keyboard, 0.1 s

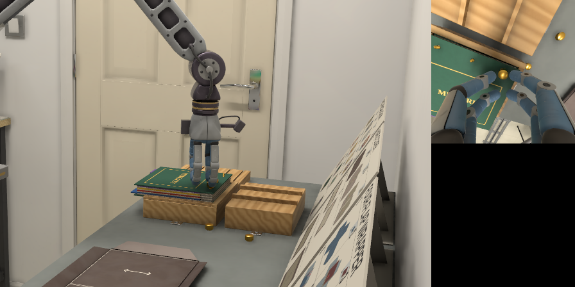R -14 386 1440, 0 100 0, 15 0 -99, 21, tips 18 -19 146, 18 19 146, -18 13 144, -18 -13 144. Camera 1304, 1 21 98, 100 -4 0

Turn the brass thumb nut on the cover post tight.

> d2 s4 q13
